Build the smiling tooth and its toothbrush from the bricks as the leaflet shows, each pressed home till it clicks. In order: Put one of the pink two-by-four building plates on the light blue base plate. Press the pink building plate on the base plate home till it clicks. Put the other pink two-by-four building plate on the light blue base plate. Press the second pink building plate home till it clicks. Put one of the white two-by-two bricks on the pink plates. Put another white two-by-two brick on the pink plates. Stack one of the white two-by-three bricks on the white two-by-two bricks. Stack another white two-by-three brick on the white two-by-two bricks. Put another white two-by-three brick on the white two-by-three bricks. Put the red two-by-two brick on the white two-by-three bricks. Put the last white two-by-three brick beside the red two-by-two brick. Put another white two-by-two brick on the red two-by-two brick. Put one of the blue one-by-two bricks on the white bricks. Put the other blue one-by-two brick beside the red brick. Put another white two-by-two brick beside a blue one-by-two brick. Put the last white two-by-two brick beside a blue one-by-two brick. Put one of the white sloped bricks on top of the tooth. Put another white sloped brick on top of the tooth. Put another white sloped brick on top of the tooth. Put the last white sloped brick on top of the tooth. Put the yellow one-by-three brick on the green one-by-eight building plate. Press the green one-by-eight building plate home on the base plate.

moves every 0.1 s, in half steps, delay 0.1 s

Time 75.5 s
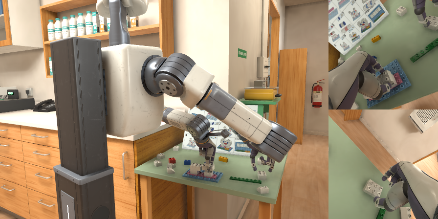C508 R603601496500600500597500474029t515517624i515577625m506544574r490540566l479539560e579549419 L547598499500600500455500411013t516473624i515433625m507455563r490457556l478458550e484541541

R499520502501502498500 L494502505503504510500e496510495
R499528502 L495504504503502510500e493516492
R500526500 L496506502
R500520500 L500506500e492518494
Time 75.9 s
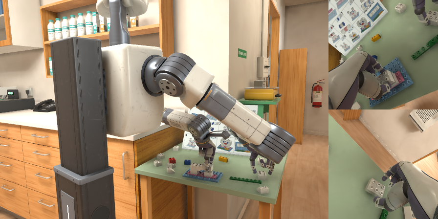C508 R603605496501600500596500474029t515517624i515577625m506544574r490540566l479539560e578550419 L546598500495600501454499411013t516473624i515433625m507455563r490457556l478458550e483542541

R500516500 L500508500e490522493
R500508500 L500512500e487526490
L500514500t504460481e489522492
L500520500e487524490
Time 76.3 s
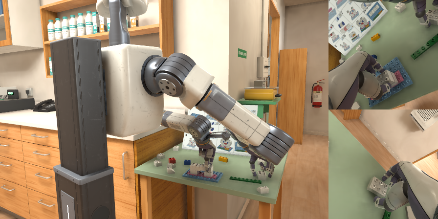C508 R602607496501600500596500474029t515517624i515577625m506544574r490540566l479539560e577552420 L546599500495600502454499411013t516473624i515433625m507455563r490457556l478458550e482546539

L499522502e487524490
L499518502
L499516502
L499510502
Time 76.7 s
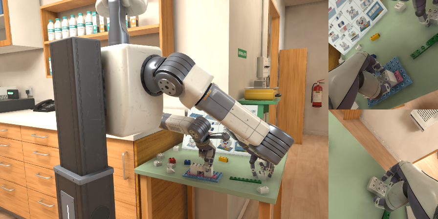C508 R602607496501600500596499474029t515517624i515577625m506544574r490540566l479539560e577551420 L546600500496600502454500411013t515473624i515433625m507455563r490457556l478458550e480549538

L499502502e494512495
L499500502
hold
L500502500
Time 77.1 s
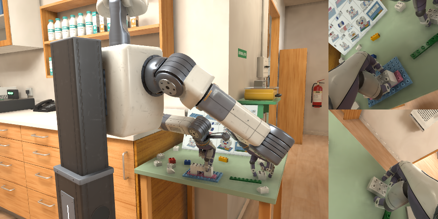C508 R603607496500600500596500474029t515517624i515577625m506544574r490540566l479539560e577552419 L546600500495600502454499411013t515473624i515433625m507455563r490457556l478458550e479550538

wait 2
R500504500t500504500i500495500 L500500500t501478493i504524492
Lt501500500i500501500
R500504500t500504500i500495500 Lt500502500i500498500
Rt500503500i500495500 L500496500t500504500i500496500
